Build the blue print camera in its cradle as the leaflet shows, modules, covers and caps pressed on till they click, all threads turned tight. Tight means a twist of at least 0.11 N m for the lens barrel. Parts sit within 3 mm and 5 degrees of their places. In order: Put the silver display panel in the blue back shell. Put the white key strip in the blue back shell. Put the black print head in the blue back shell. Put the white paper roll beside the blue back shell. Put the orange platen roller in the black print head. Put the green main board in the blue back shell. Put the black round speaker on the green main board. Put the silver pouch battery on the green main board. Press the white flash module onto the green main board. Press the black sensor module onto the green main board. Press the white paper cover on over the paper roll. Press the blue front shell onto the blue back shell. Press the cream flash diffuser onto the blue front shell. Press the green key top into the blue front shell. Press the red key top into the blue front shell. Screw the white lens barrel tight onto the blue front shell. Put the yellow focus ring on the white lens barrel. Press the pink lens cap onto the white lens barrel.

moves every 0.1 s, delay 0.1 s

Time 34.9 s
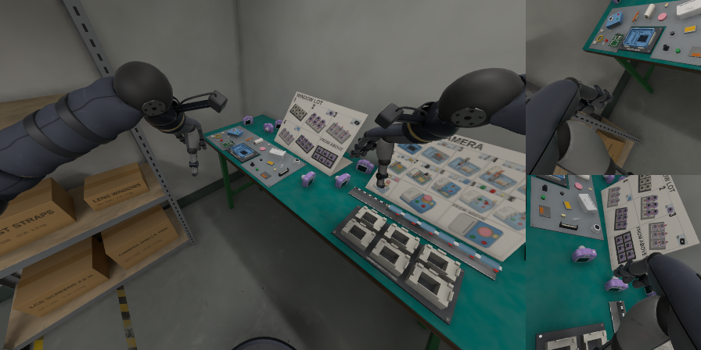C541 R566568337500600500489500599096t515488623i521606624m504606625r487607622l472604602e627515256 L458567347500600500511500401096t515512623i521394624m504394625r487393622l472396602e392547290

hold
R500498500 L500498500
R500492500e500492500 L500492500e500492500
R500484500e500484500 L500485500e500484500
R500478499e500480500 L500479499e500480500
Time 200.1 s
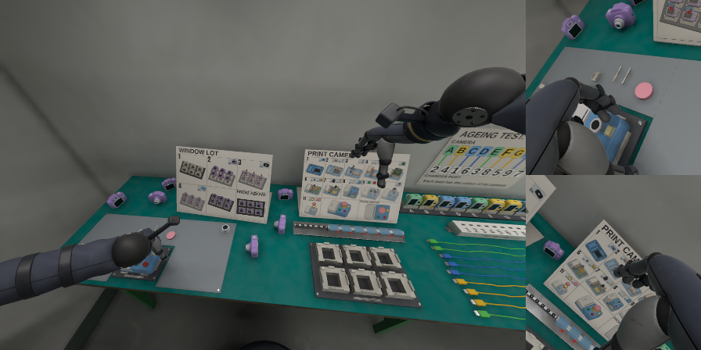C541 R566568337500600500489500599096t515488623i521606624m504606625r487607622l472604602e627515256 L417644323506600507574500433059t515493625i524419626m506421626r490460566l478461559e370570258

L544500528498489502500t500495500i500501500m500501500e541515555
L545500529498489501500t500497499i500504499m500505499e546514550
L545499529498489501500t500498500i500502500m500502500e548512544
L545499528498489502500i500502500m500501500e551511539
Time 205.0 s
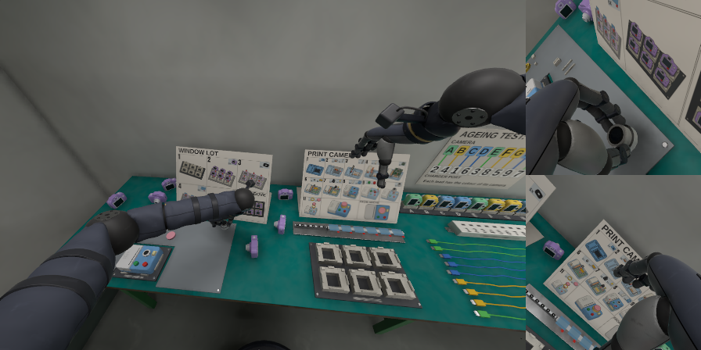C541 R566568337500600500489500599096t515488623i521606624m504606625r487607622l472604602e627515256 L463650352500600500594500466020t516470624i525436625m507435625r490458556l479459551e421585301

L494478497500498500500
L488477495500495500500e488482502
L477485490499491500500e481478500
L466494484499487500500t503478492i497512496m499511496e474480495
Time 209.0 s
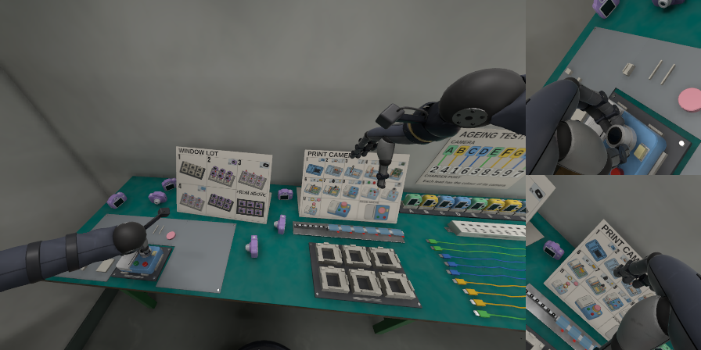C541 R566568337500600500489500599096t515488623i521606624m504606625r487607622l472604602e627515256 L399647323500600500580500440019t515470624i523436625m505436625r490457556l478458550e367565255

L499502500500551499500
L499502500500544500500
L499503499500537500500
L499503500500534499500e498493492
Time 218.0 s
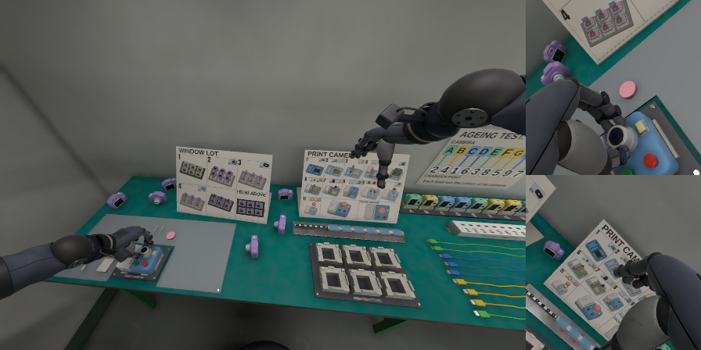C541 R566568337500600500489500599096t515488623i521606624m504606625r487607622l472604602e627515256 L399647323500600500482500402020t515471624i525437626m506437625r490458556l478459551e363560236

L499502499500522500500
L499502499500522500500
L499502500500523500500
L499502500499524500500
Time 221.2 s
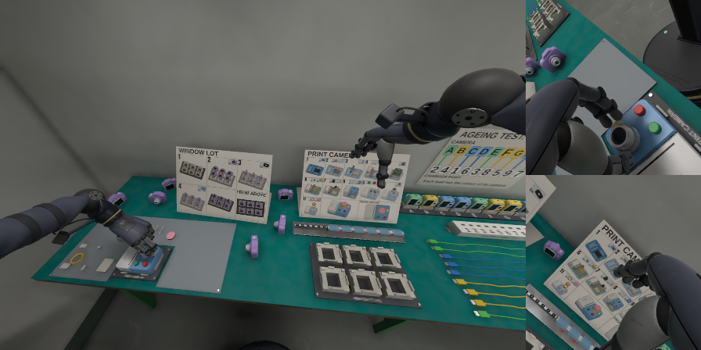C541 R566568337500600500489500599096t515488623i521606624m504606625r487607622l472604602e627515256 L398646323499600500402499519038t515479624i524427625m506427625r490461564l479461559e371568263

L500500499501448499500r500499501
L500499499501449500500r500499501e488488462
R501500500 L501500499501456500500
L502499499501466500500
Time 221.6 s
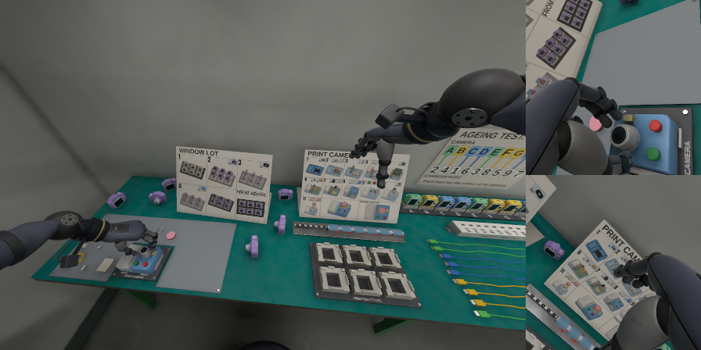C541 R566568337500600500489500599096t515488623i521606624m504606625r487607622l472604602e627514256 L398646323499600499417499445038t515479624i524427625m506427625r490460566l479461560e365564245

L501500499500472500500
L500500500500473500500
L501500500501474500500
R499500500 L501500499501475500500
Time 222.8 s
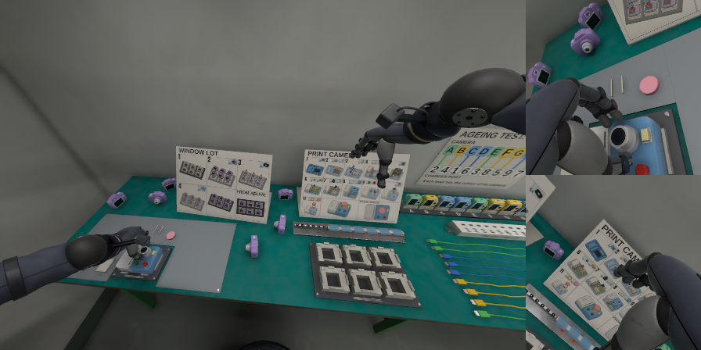C541 R566568337500600500489500599096t515488623i521606624m504606625r487607622l472604602e627515256 L399646323500600500534499406038t515479624i524427625m506427625r490460566l479461560e363564238

L501500501500448500500
L500500501500448500500
R499500500 L500502499499448501500
L501503500499452501500
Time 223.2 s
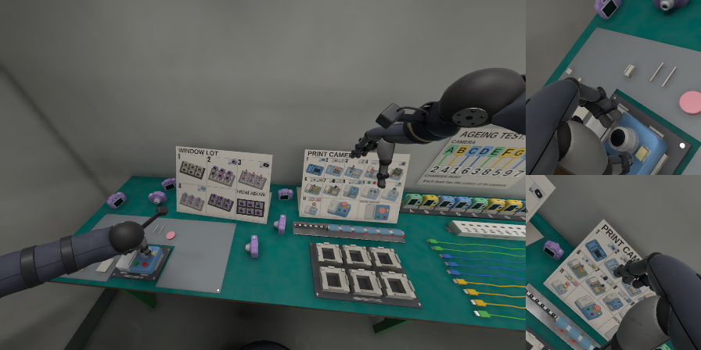C541 R566568337500600500489500599096t515488623i521606624m504606625r487607622l472604602e627515256 L399646323501600501591500458038t515479624i524427625m506427625r490460566l479461560e368570254

R500500500 L501504500499462500500e516511528
L500503500499475500500t500496500i500504500m501505500
L500501500499488500500
R500499499 L501500499t500496500i500504500m500505500
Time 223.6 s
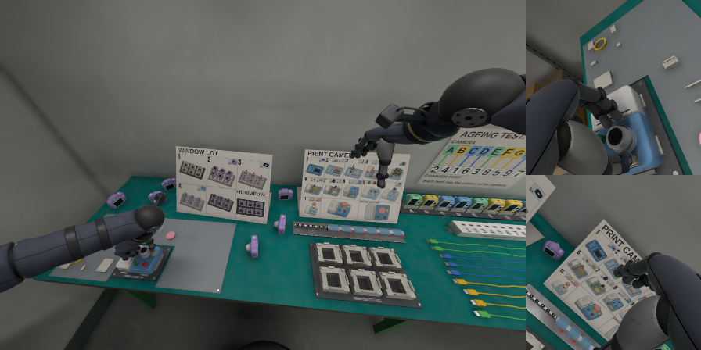C541 R566568337500600500489500599096t515488623i521606624m504606625r487607622l472604602e627514256 L399647323500600501600500507034t515477624i524429625m506429626r490460566l479461560e374575266

Lt500496500i500504500m500506500
Li500504500m500506500
Lt500497500i500504500m500501499
Lt500497500i500505500
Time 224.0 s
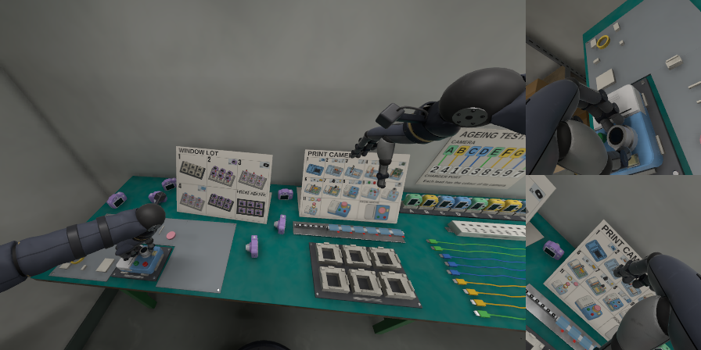C541 R566568337500600500489500599096t515488623i521606624m504606625r487607622l472604602e627515256 L399647323500600500600500508025t515473624i524434625m507434626r490460566l479461560e375575267

Lt500501500i500505500m500499499
Lt500495499i500502499m500505499
Lt501487497i499506498m500509498r500500497l500500498
Lt502479493i498509496m499512496l501500497
Lt501485496i499507498m499508497
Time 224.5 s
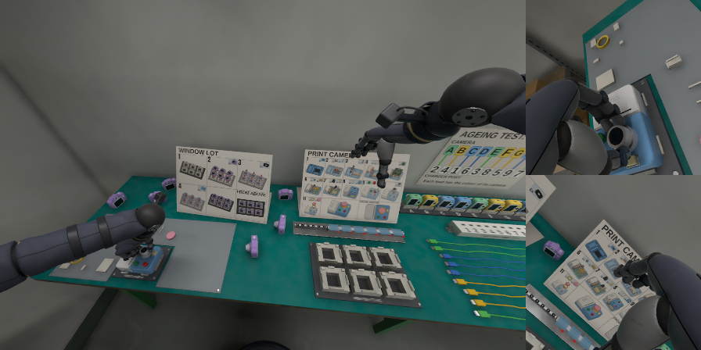C541 R566568337500600500489500599096t515488623i521606624m504606625r487607622l472604602e627515256 L399647323500600500600500508022t515472624i524435625m507435625r491460565l479461559e375575267

Lt501486496r500500497l501499497
Lt501487496
Li499507498m500508497r499500497l500500498
Lt501486496r499500497l500500498
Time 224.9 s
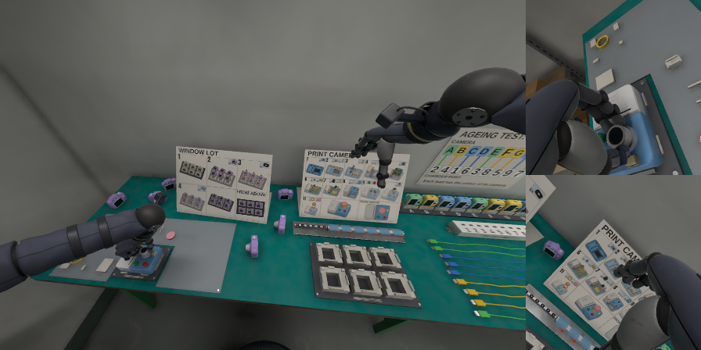C541 R566568337500600500489500599096t515488623i521606624m504606625r487607622l472604602e627515256 L399647323500600500600500508021t515471624i524435625m506435625r491460561l479460556e375575267

Lt501485496i499508498m500509497l500500498
L500500500500504500500r500499497l500499498
L499501499500514500500t501484495m500509496l500499498
L499502499500527500500i498508498
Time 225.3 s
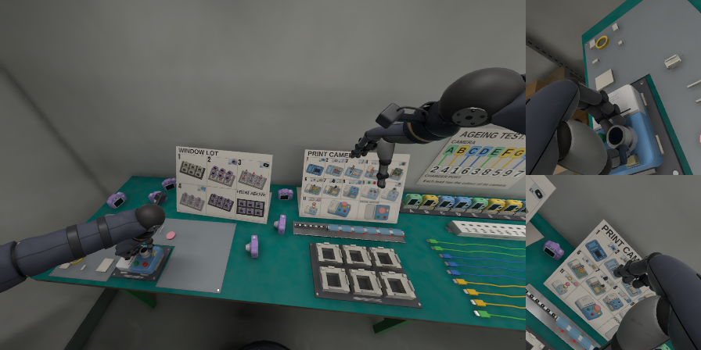C541 R566568337500600500489500599096t515488623i521606624m504606625r487607622l472604602e627515256 L399647323500600500600500505021t515471624i524436625m506435625r490460558l479460553e375575266

L500502500500540500500t501482494m500510496r500499499l500499499
L499502499500548500500t501480493i498509497l500499499e482484466
L499502499500552500500r500499499
L499502500500553500500m500510496r500499499
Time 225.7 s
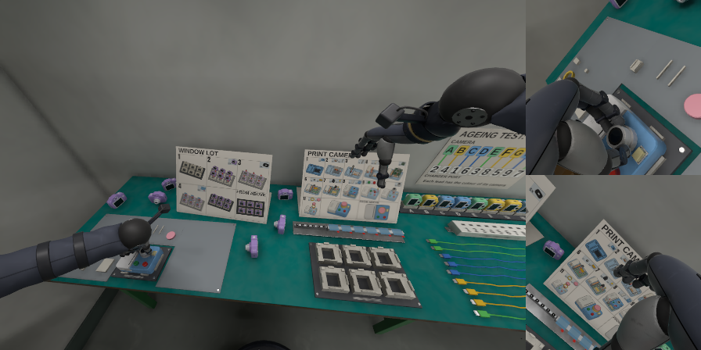C541 R566568337500600500489500599096t515488623i521606624m504606625r487607622l472604602e627515256 L399647323500600500587500451020t515471624i523436625m506436625r490459557l478459552e368570256

L499502500500552499500
L499502499500549499500
L499502499500542500500e495486479
L499502499500535500500
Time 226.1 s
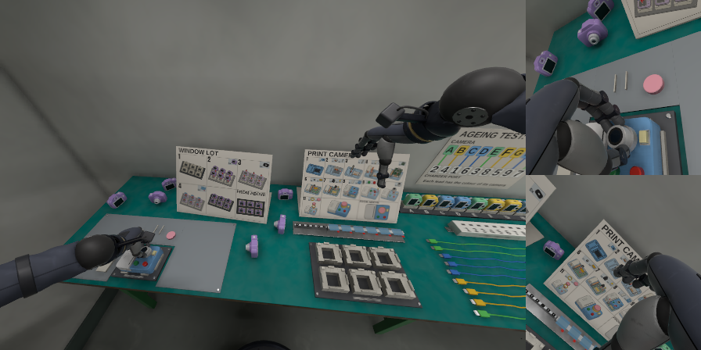C541 R566568337500600500489500599096t515488623i521606624m504606625r487607622l472604602e627515256 L399647323500600499528499404020t515471624i524436625m506436625r490458556l478459551e363564240

L499502500500532499500
L499502499500528499500
L498502499500524500500
L498502500500522500500
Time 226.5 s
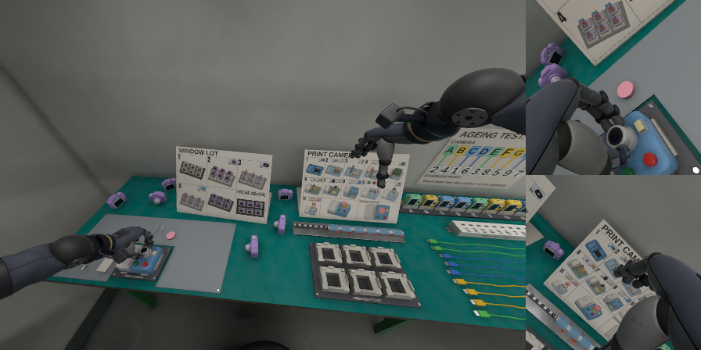C541 R566568337500600500489500599096t515488623i521606624m504606625r487607622l472604602e627515256 L399648323500600500479500402020t515471624i524436625m506436625r490458556l478459551e363561236

L498502500500522500500
L498502500500523500500
L498502501500525500500
L499502501499526499500
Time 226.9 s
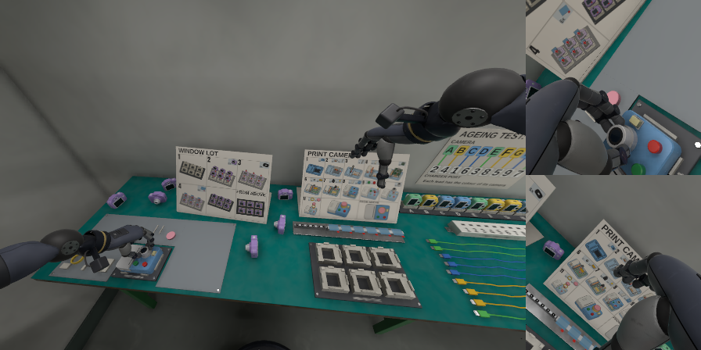C541 R566568337500600500489500599096t515488623i521606624m504606625r487607622l472604602e627515256 L398648323499600500447500415020t516471624i524436625m506436625r490458556l478459551e363560238

L499502501499526499500e503512511
L499502501500532500500
L500502501500543500500
L500502501499550500500t499480494r499499500
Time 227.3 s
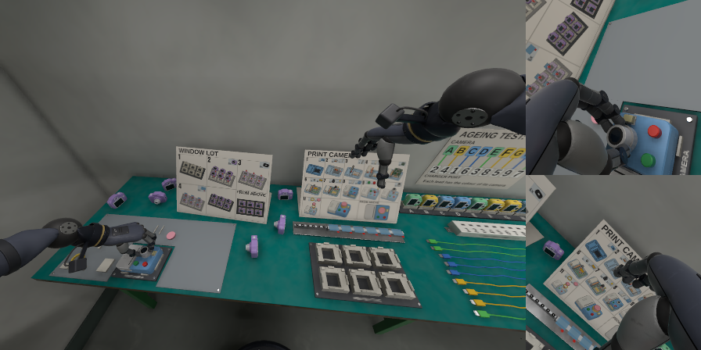C541 R566568337500600500489500599096t515488623i521606624m504606625r487607622l472604602e627515256 L398648323499600500416500445020t516471624i524436625m506436625r490458556l478459551e364564243

L500502501499552499500
L500502502499553499500e519510546
L501502502500553500500
L501502502500552500500
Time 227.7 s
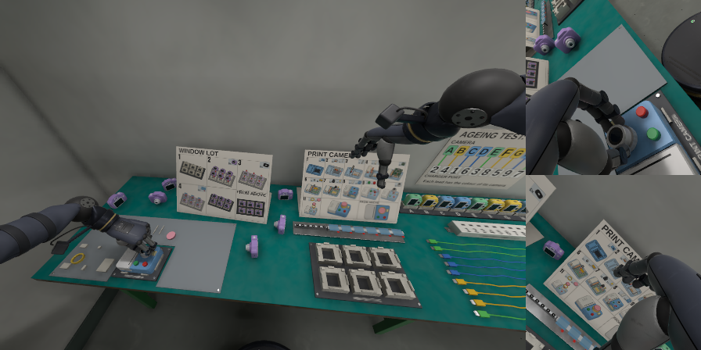C541 R566568337500600500489500599096t515488623i521606624m504606625r487607622l472604602e627515256 L398648323500600500402500520020t516471624i524436625m506436625r490457556l478459551e370569260

L501502502499552500500e523501538
L502502502499553501500
L502502501499553501500e519495527
L502502501499546500500
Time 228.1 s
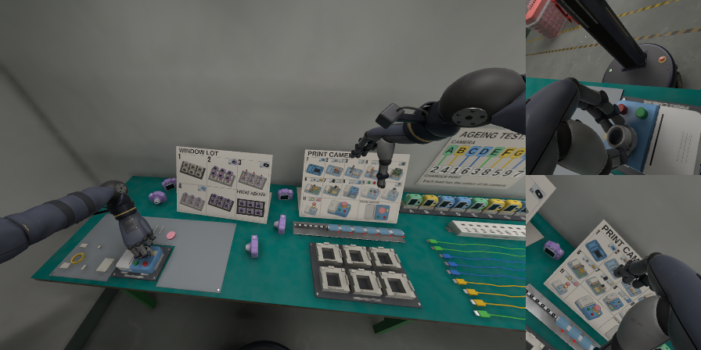C541 R566568337500600500489500599096t515488623i521606624m504606625r487607622l472604602e627515256 L398648323500600501446500584020t516471624i524436625m506436625r489457556l478459551e379570275

L501501501499536500500
L501501501500523500500t499490497i499504499m500506498
L501499501500510500500t501500500i500501500m500501500
Lt500502500i500499500m500499500
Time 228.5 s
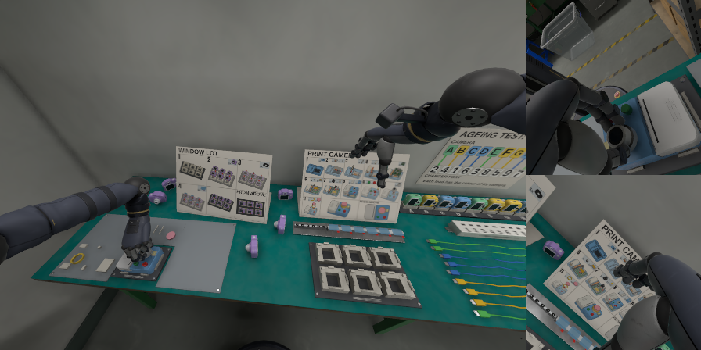C541 R566568337500600500489500599096t515488623i521606624m504606625r487607622l472604602e627515256 L398648323500600500497500600020t516471624i524436625m506435625r489457556l478459551e382568280

Lt500503500i500498500m500498500
L500499501500494501500t499504500i500497500m500497500
R500500500 L500498500500484501500t499506500i500494500m500494500r500501502l500501501
L499498499500471500500i500493500m500494500r500500504l500501504e494500493
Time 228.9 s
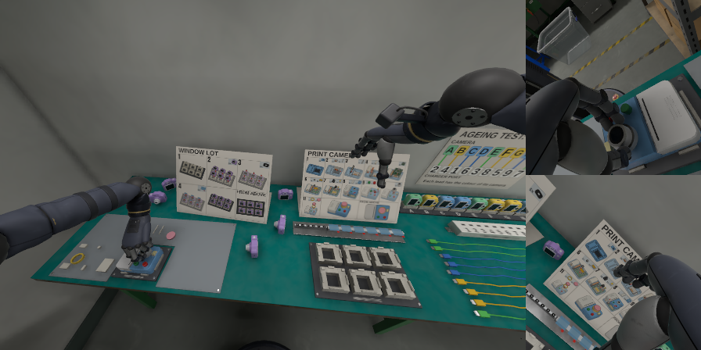C541 R566568337500600500489500599096t515488623i521606624m504606625r487607622l472604602e627515256 L399647323500600500496500600027t516474624i524432625m506432625r489457556l478459551e383568280

L499498499500459499500i500496500m500496500r500501504l500501503
L499498499500452499500r501503504l501501505
L499499499500450500500r501502504e482500473
L499499499500450500500r500502504l500500503
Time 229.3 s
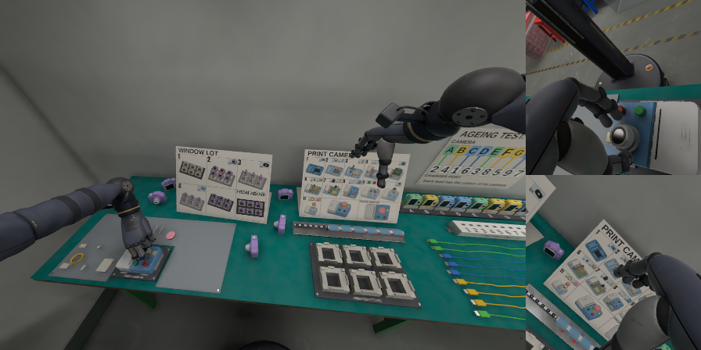C541 R566568337500600500489500599096t515488623i521606624m504606625r487607622l472604602e627514256 L399646323500600500442500581037t515479624i524427625m506427625r490459561l478460555e378569274

L500500499500450500500r500500502l500500502
L500500499501449500500r500500502e479494460
L500500499501449500500
L500499499501450499500r500500502l501500501
